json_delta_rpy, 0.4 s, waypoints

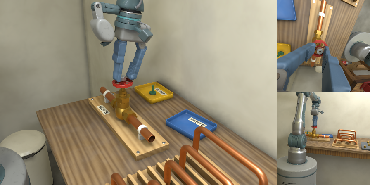R 452 -46 160, -21 -1 -98, -97 6 21, 26. Camera 164 -662 458, 44 77 -46, 87 -49 0

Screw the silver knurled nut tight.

{"arm": {"position": {"x": 4.4, "y": -8.0, "z": -0.4}, "rotation": {"roll": 0.3, "pitch": 0.5, "yaw": 56.6}}}
